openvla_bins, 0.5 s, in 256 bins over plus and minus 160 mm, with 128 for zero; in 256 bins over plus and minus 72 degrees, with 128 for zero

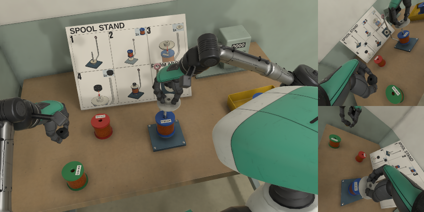R 30 -20 883, 5 69 72, -90 -28 34, 18, tips 15 32 124, 24 63 125, 6 67 125, -10 43 56, -22 42 50. L -260 72 794, 6 69 72, -19 72 -67, 14, tips 15 -27 124, 15 -67 125, 6 -45 62, -10 -43 56, -22 -42 51. Base. Camera 795, -5 -69 -72

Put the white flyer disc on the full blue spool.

120 139 135 128 128 128 7 129 128 128 128 128 128 128 128 128 128 128 128 128 128 128 128 128 128 128 128 128 1 128 128 128 128 128 128 128 128 128 128 128 128 128 128 128 128 128 128
